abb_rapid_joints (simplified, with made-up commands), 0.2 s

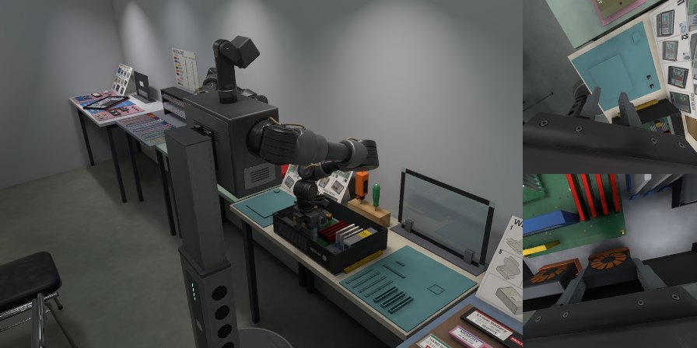R joints 71 3 -122 111 -65 -29 16, 308 -67 71, 0 0 -100, 2 -100 0, 80. L joints 101 59 -123 130 -68 -11 -150, 372 374 232, 0 0 -100, 80 -61 0, 33. Torso joints 879. Base. Camera -601 -1277 1054, 46 78 -42, 84 -53 -7
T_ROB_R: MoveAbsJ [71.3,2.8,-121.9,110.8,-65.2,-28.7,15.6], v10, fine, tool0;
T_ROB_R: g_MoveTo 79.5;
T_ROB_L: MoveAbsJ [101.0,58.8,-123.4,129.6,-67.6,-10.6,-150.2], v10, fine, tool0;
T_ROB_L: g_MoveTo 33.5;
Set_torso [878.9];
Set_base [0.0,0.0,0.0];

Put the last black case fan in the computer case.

T_ROB_R: MoveAbsJ [71.2,2.9,-122.0,110.5,-64.9,-28.8,15.2], v10, fine, tool0;
T_ROB_R: g_MoveTo 69.7;
T_ROB_L: MoveAbsJ [101.0,58.8,-123.4,129.5,-67.6,-10.6,-150.2], v10, fine, tool0;
Set_base [0.1,0.0,0.0];
